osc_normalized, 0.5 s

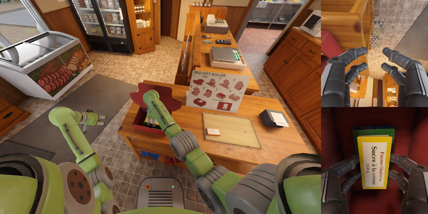R 531 55 903, 0 1 -100, -97 22 0, 53, tips 18 -34 147, 18 35 146, -18 34 146, -18 -35 146. L 477 381 1000, 47 -15 -87, 23 97 -5, 30, tips 18 23 147, 18 -23 147, -18 -23 147, -18 23 147. Base. Head 0 52. Camera 109 2 1602, 62 0 -79, 0 -100 0

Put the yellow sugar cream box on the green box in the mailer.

[0.000, 0.000, 0.000, 0.000, 0.000, 0.000, -0.15, 0.000, -0.091, 0.005, -0.003, 0.100, 0.004, -0.003, 0.119, 0.003, -0.003, -0.098, 0.006, 0.000, 0.000, 0.000, 0.000, 0.000, 0.000, 0.53, 0.000, 0.000, 0.000, 0.000, 0.000, 0.000, 0.000, 0.000, 0.000, 0.000, 0.000, 0.000, 0.000, 0.000, 0.000, 0.000, 0.000]
